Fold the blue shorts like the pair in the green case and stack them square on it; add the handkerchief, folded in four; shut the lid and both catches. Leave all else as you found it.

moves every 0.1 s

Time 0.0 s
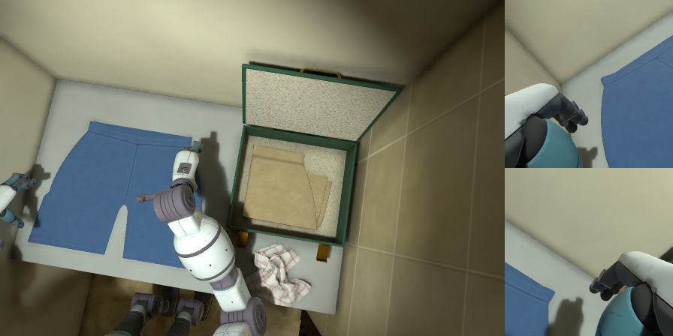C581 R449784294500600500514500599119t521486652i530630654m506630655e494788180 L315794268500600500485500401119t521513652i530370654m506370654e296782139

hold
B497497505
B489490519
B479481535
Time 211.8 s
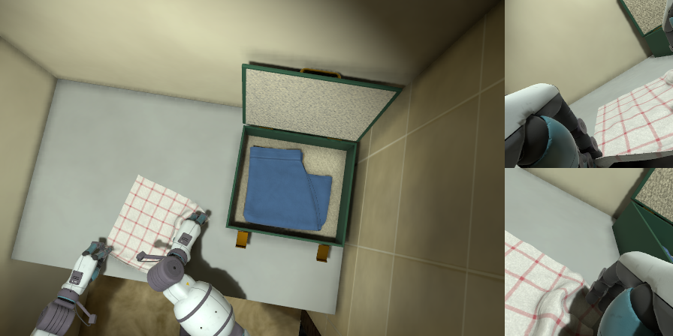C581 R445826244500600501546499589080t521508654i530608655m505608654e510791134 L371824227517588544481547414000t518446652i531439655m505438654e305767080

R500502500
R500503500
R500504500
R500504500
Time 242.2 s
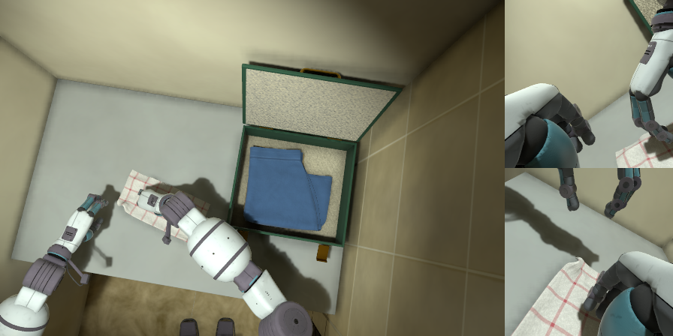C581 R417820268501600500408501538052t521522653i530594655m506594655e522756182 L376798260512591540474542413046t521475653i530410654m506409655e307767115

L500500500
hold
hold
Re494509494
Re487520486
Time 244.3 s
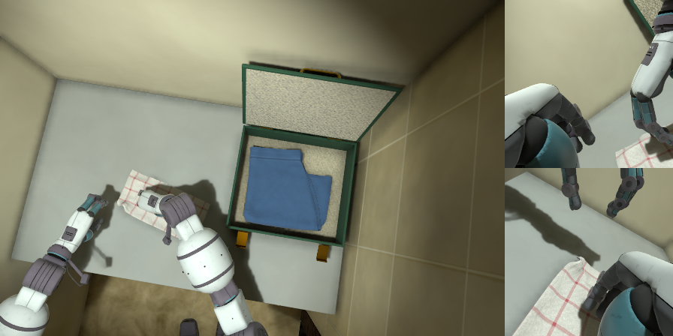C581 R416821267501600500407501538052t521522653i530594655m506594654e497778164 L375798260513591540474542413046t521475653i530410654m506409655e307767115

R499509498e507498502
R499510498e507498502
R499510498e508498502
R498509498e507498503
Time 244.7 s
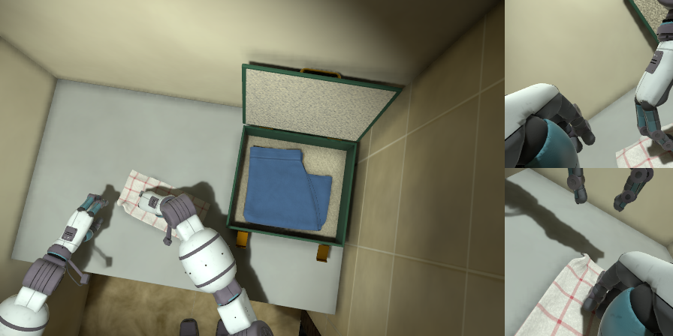C581 R416825267501600500407501538052t521522653i530594655m506594654e500777165 L376798260512591540473542413046t521475653i530410654m506409655e307767115

R499506498e507497503
Re505498502
hold
R499501499499500500500
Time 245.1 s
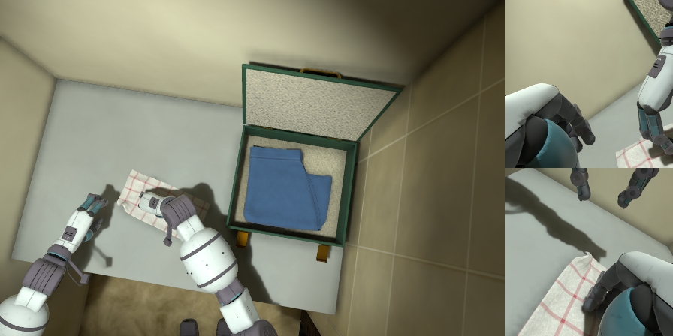C581 R416827266501600500407501538052t521522653i530594655m506594654e502776165 L376798260512591540473542413046t521475653i530410654m506409655e307767115

hold
R500500501
R500503500
R500505500
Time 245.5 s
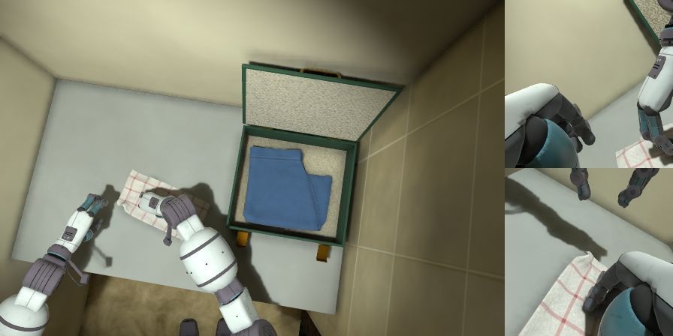C581 R416827266501600499408501538052t521522653i530594655m506594655e502776166 L375798260513591540473542413046t521475653i530410654m506409655e307767115

R500506500
R500507500
R501507500
R501507500
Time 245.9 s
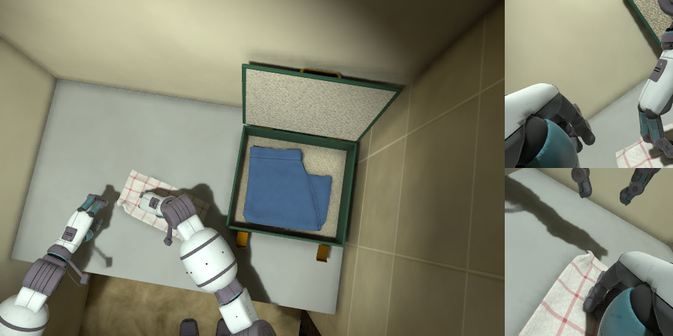C581 R415828266500600500407500538051t521522653i530593654m506593654e501776165 L376798260512591540473542413046t521475653i530410654m506409655e307767115

hold
R501506500t500500501m500501501
R501505500i500502501m499502501
hold
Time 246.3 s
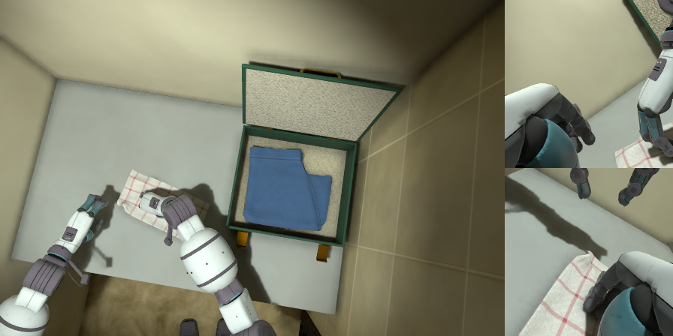C581 R415828266500600500407500538051t521522653i530593654m506593654e501776165 L376798260512591540473542413046t521475653i530410654m506409655e307767115

R501504500
hold
Rm500502500
hold
Ri501502500
hold
Ri500503500
R501504500500500500500t500499499
R502504499
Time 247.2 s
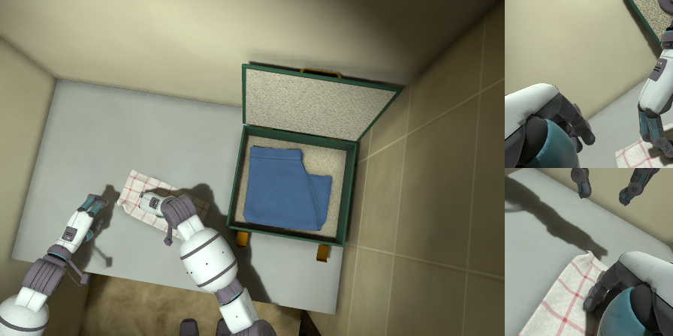C581 R415828266500600500407500538052t522522653i530594655m505595654e502776165 L376798260512591540473542413046t521475653i530410654m506409655e307767115

R502505499500500500500m501500500
R501504500500500500500
Ri500501500
hold
R500505500t500503500i500497500m500499500
Rt500507500i500495500m500498500
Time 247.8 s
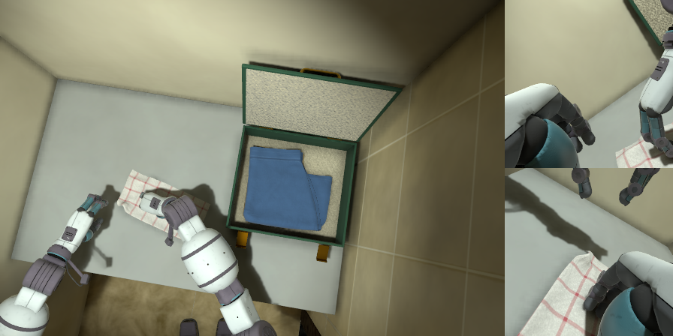C581 R416828266499600500407499538052t522522653i530595654m506595654e502776165 L376798260512591540473542413046t521475653i530410654m506409655e307767115

Rt500508500
Rt500506500i500496500m499498500
R501505499t500503500m499498500
Rt500503500i500497500m500497500
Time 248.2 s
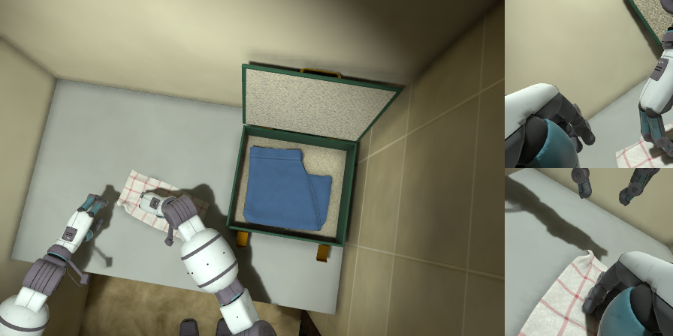C581 R416828266499600500407499538043t521528653i530591654m506592654e502776165 L376798260512591540473542413046t521475653i530410654m506409655e307767115

Rt501513498i500491499m500494499
Rt502524494i500484496m500491498
Rt503528492i500481495m500489497
R501503500t502520493i500485496m500491498
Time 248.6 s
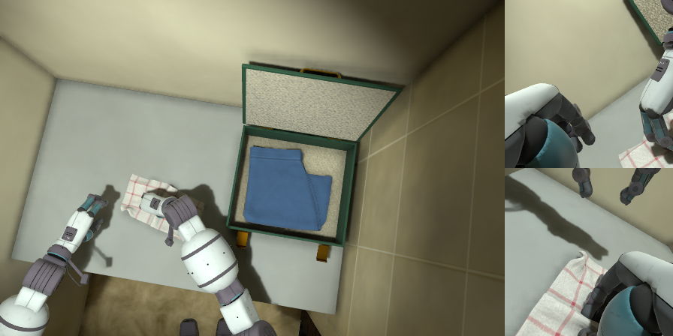C581 R416829266499600500407499538009t523550648i530575651m506582652e502777165 L376798260513591540474542413046t521475653i530410654m506409655e307767115

R501502500t501511496i500491498m500493499
R500503500t500509498i500491498m500494500
Rt501510497i500490497m500495499
R500505500t501512496i499488497m500495500
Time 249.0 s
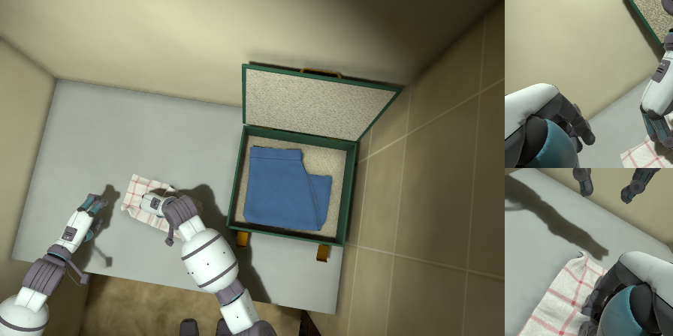C581 R416829266499600500407499538000t524554647i530573652m506574651e502777165 L376798260512591540473542413046t521475653i530410654m506409655e307767115

Rt501513495i499487496m500495499
Ri499486496
Rt501515494i500485495m501496499
hold
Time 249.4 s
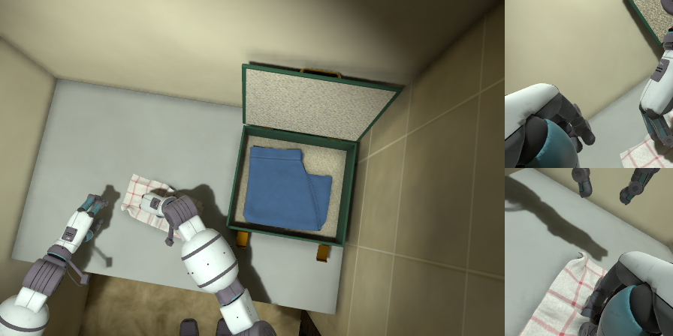C581 R416829266499600500407499538000t523553648i530572652m506570651e502776165 L376798260512591540473542413046t521475653i530410654m506409655e307767115

R501505500t502516494i500485495m500496500
Ri499484495
Rt501517493m500496499
Rt502518493i500483494m500496499
R501505500t502519493
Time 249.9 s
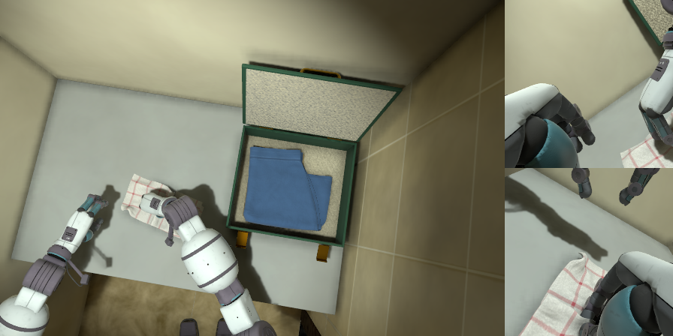C581 R416829266499600500407499538000t523553649i529572653m506567651e502777165 L376798260513591540474542413046t521475653i530410654m506409655e307767115

Ri500482493
R500505499t502520492m501497499
Ri499481493m501496499
R500505499
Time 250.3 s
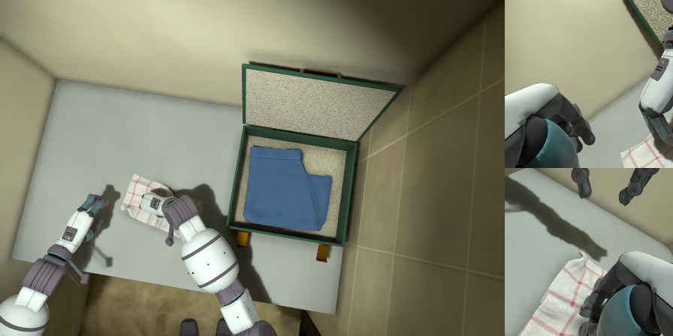C581 R416828266499600501407499538000t523554650i531572654m506566652e502777165 L376798260512591540473542413046t521475653i530410654m506409655e307767115

Rt502520491i498480492
Rt502521491i498480492m500496498
Rt502521491
R501505500
Rm500495498
hold
Ri498479492
R500500500500500500500t502522491
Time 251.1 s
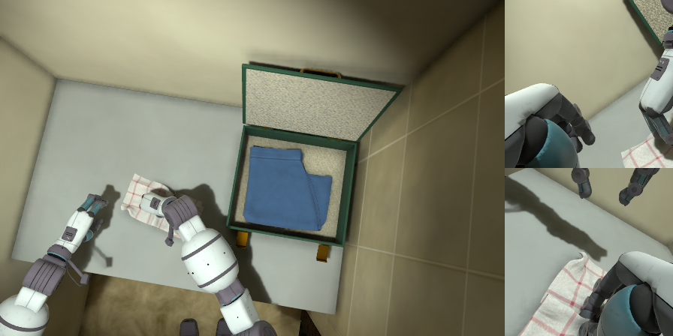C581 R416828266499600501407499538000t523554650i531572654m506565652e502777165 L376798260512591540473542413046t521475653i530410654m506409655e307767115

R500498500t502522490
R500495501i500478491
R500487500t503523490m501495498
R500480499499500499500
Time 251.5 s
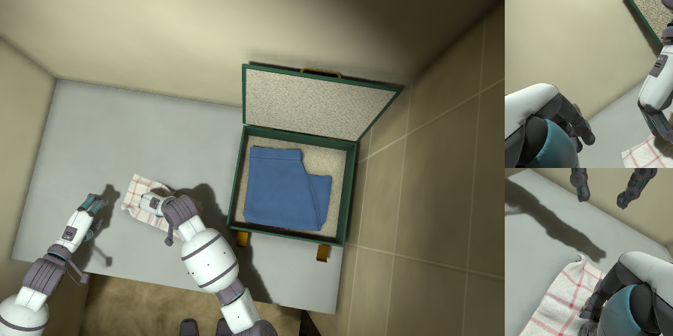C581 R416826266499600501407499538000t522554651i529572655m506565652e503776165 L376798260513591540473542413046t521475653i530410654m506409655e307767115

R500477500e509492509
R500477500i500477491e515488512
R501478500m500494497e514490510
R500477501
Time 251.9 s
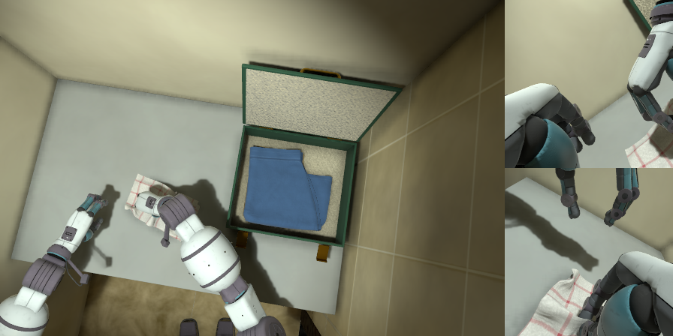C581 R416815266500600500407500538000t523554651i531572655m506565653e508772169 L375798260513591540473542413046t521475653i530410654m506409655e307767115

R499478499
R500477500t502524489
R500477501
R500477500
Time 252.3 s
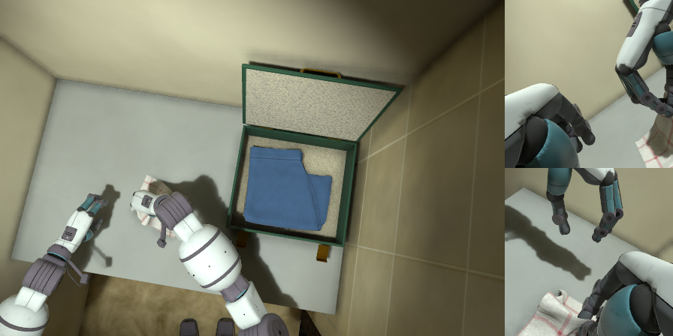C581 R416805266500600500407500538000t523554651i531572655m506565652e509770172 L375798260513591540474542413046t521475653i530410654m506409655e307767115

R500478500
R500478500
R500477500
R500476500
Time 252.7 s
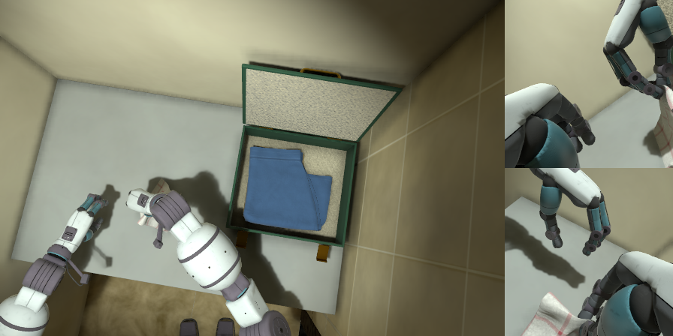C581 R416795266500600500407500538000t523554651i531572655m506565652e509768174 L376798260513591540473542413046t521475653i530410654m506409655e307767115

R500477500
R500478500
R500481500
R499485501
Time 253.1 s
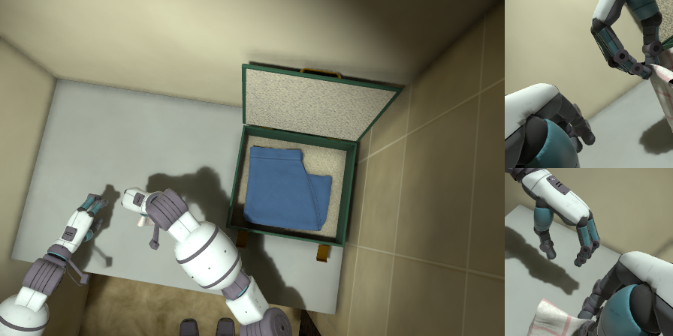C581 R416786266500600500407500538000t523554651i531572655m506565652e510765177 L376798260513591540473542413046t521475653i530410654m506409655e307767115

R500493500
hold
R500501500
hold
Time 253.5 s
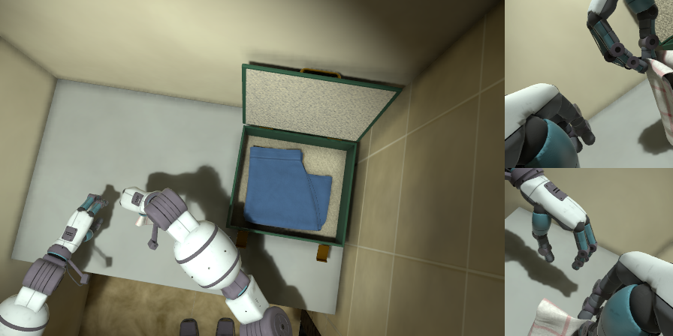C581 R416784266500600500407500538000t523554651i531572655m506565652e510765178 L376798260513591540473542413046t521475653i530410654m506409655e307767115

hold
hold
hold
hold
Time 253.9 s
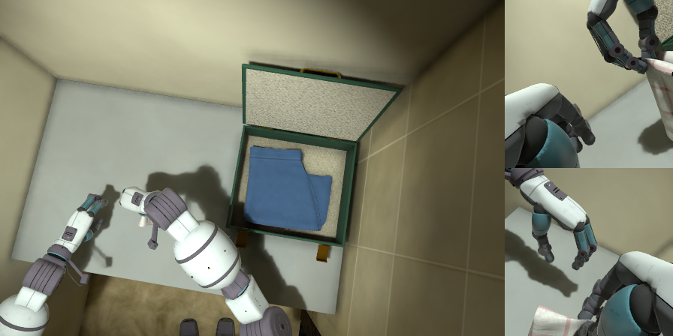C581 R416784266500600500407500538000t523554651i531572655m506565652e510765178 L376798260513591540473542413046t521475653i530410654m506409655e307767115

hold
hold
hold
hold
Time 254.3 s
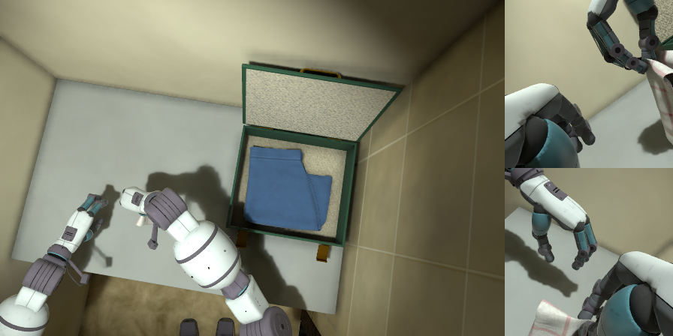C581 R416784266500600500407500538000t523554651i531572655m506565652e510765178 L376798260513591540473542413046t521475653i530410654m506409655e307767115

hold
hold
hold
hold
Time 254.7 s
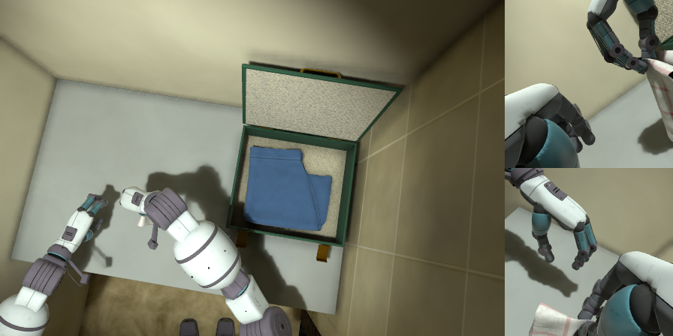C581 R416784266500600500407500538000t523554651i531572655m506565652e510765178 L376798260512591540473542413046t521475653i530410654m506409655e307767115

hold
hold
hold
hold
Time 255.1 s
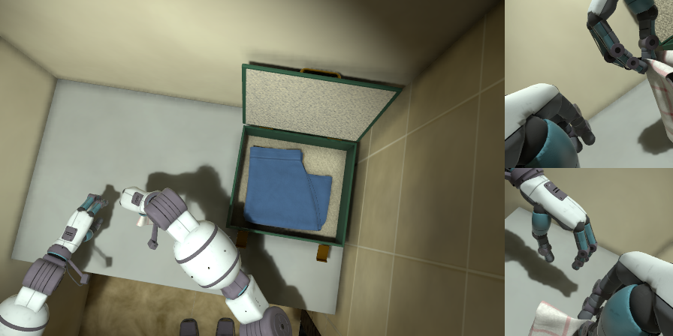C581 R416784266500600500407500538000t523554651i531572655m506565652e510765178 L376798260512591540473542413046t521475653i530410654m506409655e307767115

hold
hold
hold
hold
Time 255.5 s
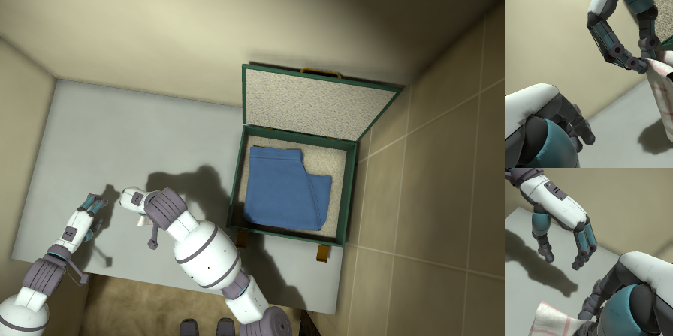C581 R416784266500600500407500538000t523554651i531572655m506565652e510765178 L376798260512591540473542413046t521475653i530410654m506409655e307767115

hold
hold
R501498500499497498500
R502496501499493496500
R502492502499490494500
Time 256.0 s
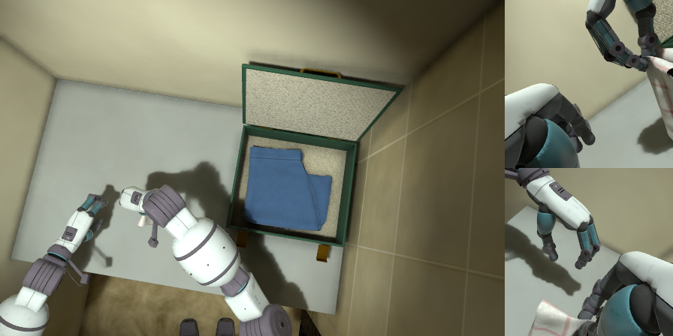C581 R416783267503600499406503533000t523554651i531572655m506565652e509763180 L376798260512591540473542413046t521475653i530410654m506409655e307767115

R503492502499487493500
R505491504499485493500
R506491505499485492500
R506491505498485492500
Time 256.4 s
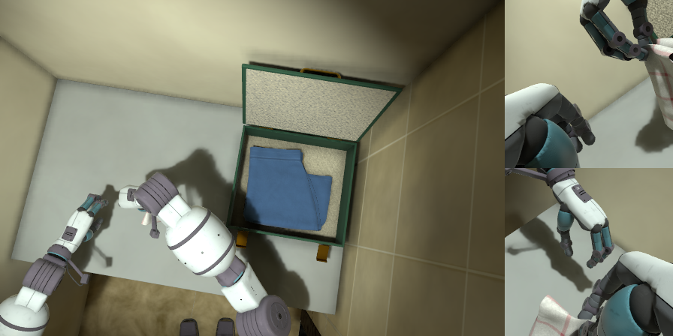C581 R419780268514599500402514513000t523554651i531572655m506565652e508754188 L376798260512591540474542413046t521475653i530410654m506409655e307767115

R506491506498485492500
R507491506498485492500
R507491507499486492500e497473518
R506493506501486492500e502471518
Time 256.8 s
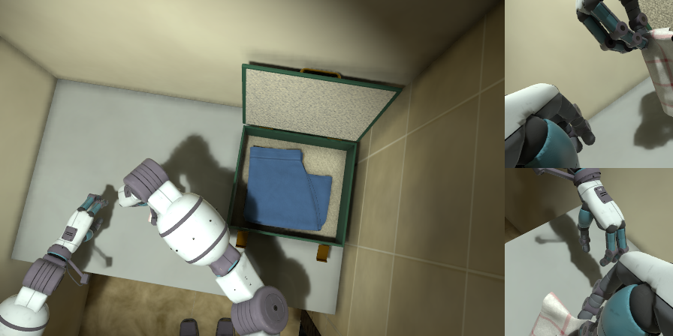C581 R423776271527596503404527489000t523554651i531572655m506565652e505744195 L375798260512591540474542413046t521475653i530410654m506409655e307767115

R506493505503486492500e502474515
R506494505504486491500e502476514
R506493506504486491500e503474514
R507493507504487491500e501476512
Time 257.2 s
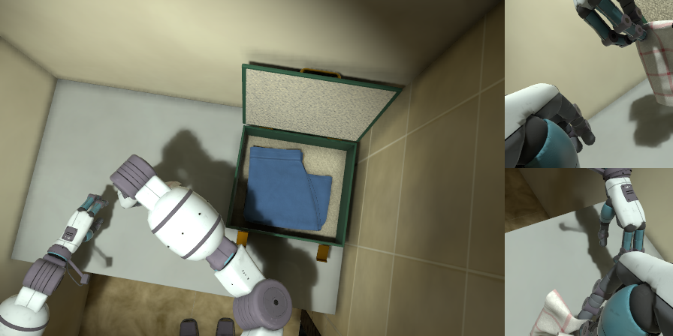C581 R426773274537592516413540472000t523554651i531572655m506565652e506733202 L376798260512591540474542413046t521475653i530410654m506409655e307767115

R507494508504487492500
R507494508504486492500
R507495508504486491500
R508494509504487491500
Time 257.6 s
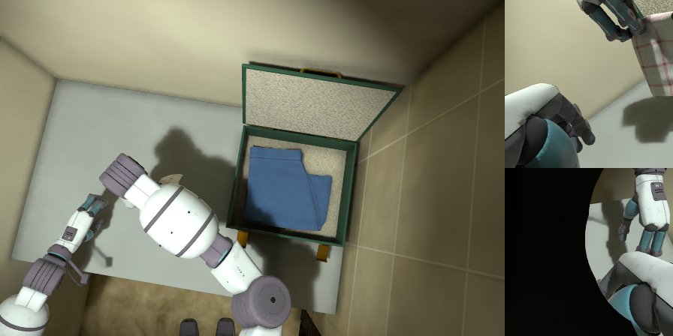C581 R429770278544585530426553458000t523555651i531572655m506565652e505726205 L376798260512591540473542413046t521475653i530410654m506409655e307767115

R508495509504487491500
R509497508504486491500
R510498508504486491500
R510499508505487492500
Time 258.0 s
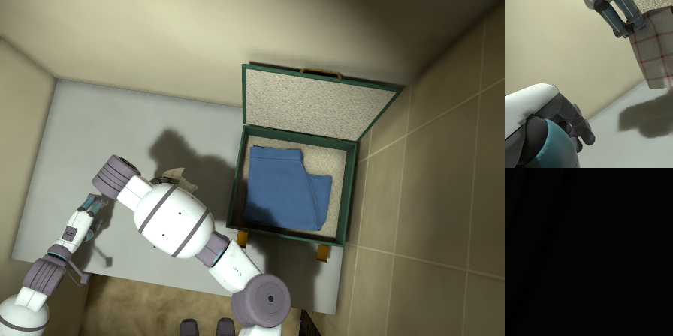C581 R433768283547577544443564448000t522555651i531572655m506565652e505722207 L376798260512591540474542413046t521475653i530410654m506409655e307767115

R510499508506487493500
R511501507507487494500i498477490
R512501507508487494500
R514501507509487495500
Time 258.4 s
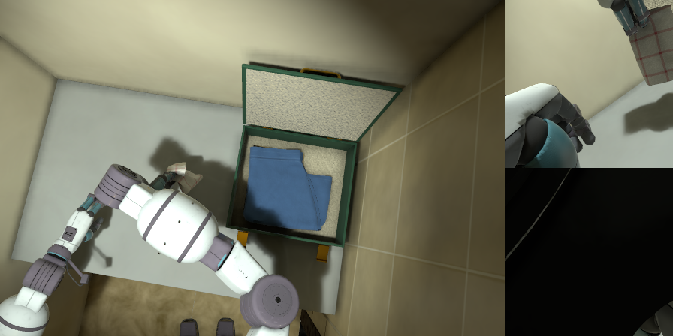C581 R438769287543567561460574447000t522555651i531572655m506565652e510720207 L375798260513591540474542413046t521475653i530410654m506409655e307767115

R514501508510487495500
R515501508510487495500
R515501508509487495500
R516501508509487495500
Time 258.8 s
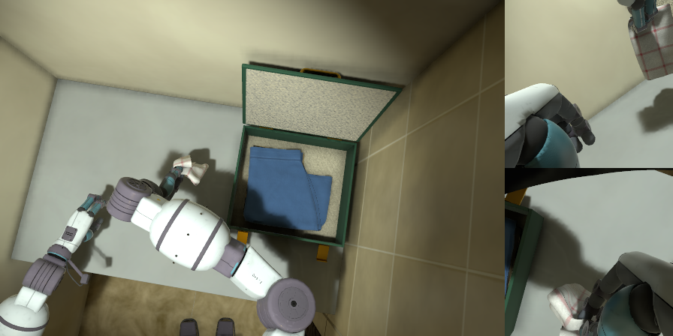C581 R444768291534554577475584451000t522555651i531572655m506565652e519720205 L376798260513591540473542413046t521475653i530410654m506409655e307767115

R516502508509486495500e524503492
R516502508509486495500e525505491
R516502507509487496500
R514501506508490497500
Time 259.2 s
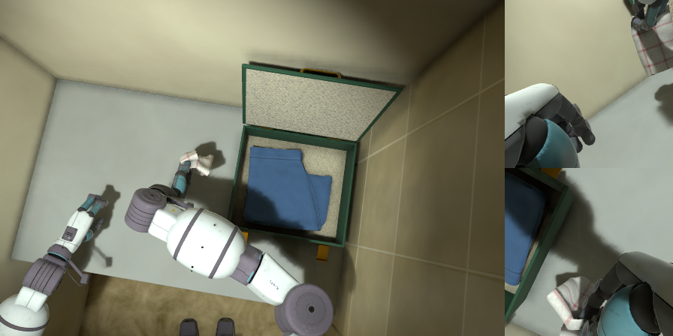C581 R449769294522543587488590459000t522555651i531572655m506565652e530721201 L376798260513591540473542413046t521475653i530410654m506409655e307767115

R510500505506493497500
R505501502503496498500
hold
hold
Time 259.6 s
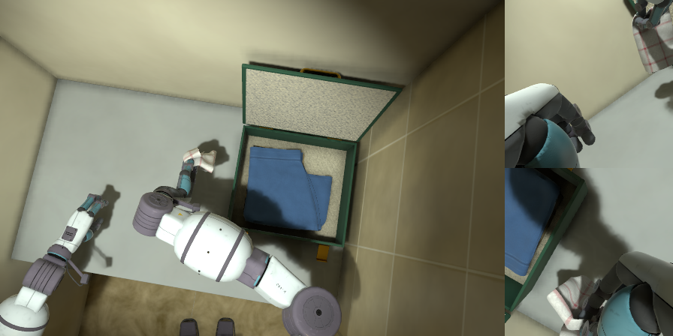C581 R452769296517537591494593463000t522555651i531572655m506565652e534721200 L375798260513591540474542413046t521475653i530410654m506409655e307767115

hold
hold
hold
hold
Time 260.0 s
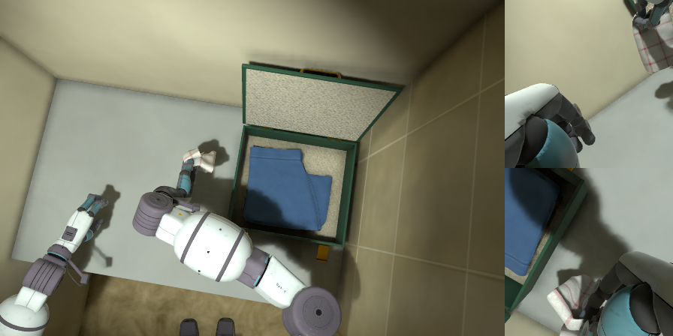C581 R452769296518538591493593463000t522555651i531572655m506565652e534721200 L376798260512591540473542413046t521475653i530410654m506409655e307767115

hold
hold
hold
hold
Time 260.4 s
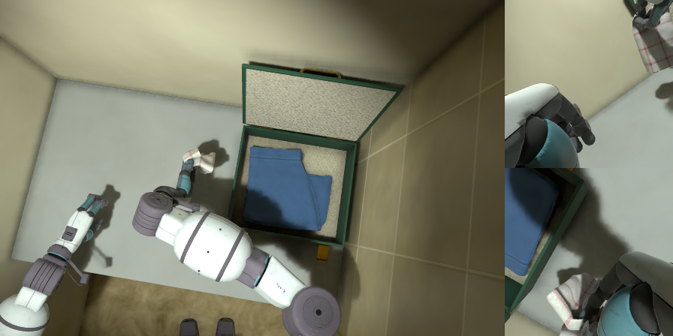C581 R452769296518538591493593463000t522555651i531572655m506565652e534721200 L376798260513591540473542413046t521475653i530410654m506409655e307767115

hold
hold
hold
R499499499498503501500
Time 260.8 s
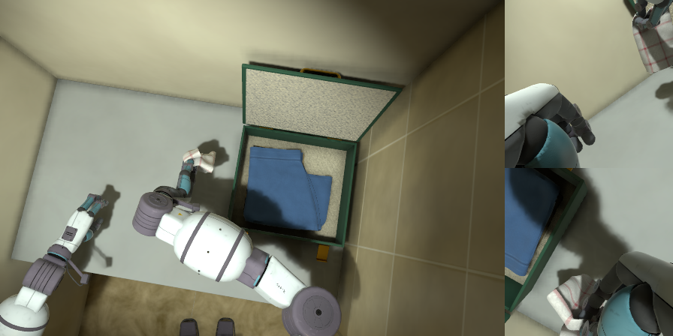C581 R452769296518538591493593463000t522555651i531572655m506565652e534721200 L376798260512591540473542413046t521475653i530410654m506409655e307767115

R499498498496506503500
R498497498494509504500
R498498497492512505500
R496497496491514506500
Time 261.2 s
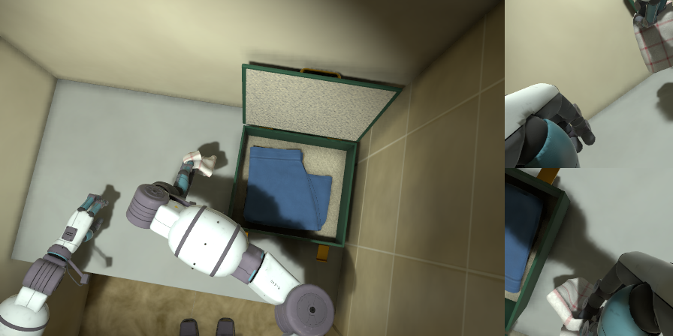C581 R452768294526546585483589457000t522555651i531572655m506565652e530721201 L376798260512591540473542413046t521475653i530410654m506409655e307767115

R497497496490514506500
R497496496490514506500
R498496496491514506500
R498497496491514506500
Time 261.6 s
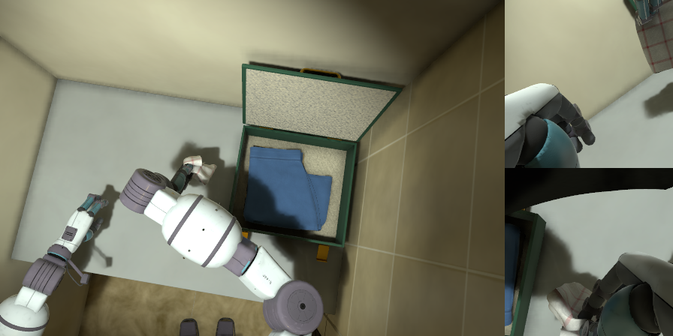C581 R451767292538560570466580450000t522555651i531572655m506565652e524721203 L375798260512591540474542413046t521475653i530410654m506409655e307767115

R498497496491513506500
R499497496491513506500
R499497496491514506500
R498497496491514506500
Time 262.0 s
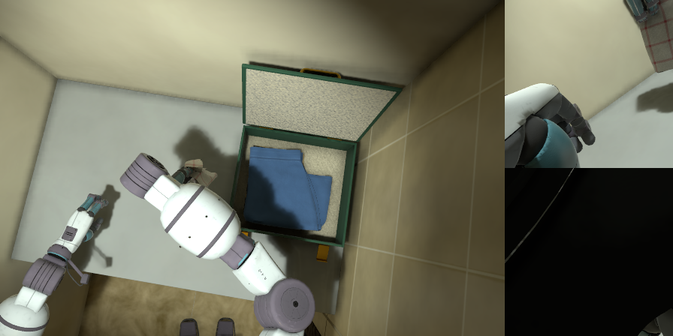C581 R451766289544572553449569448000t522555651i531572655m506565652e519721205 L376798260512591540474542413046t521475653i530410654m506409655e307767115

R498497496491513506500
R499497495492513506500
R500497496493514507500
R500498496495515508500
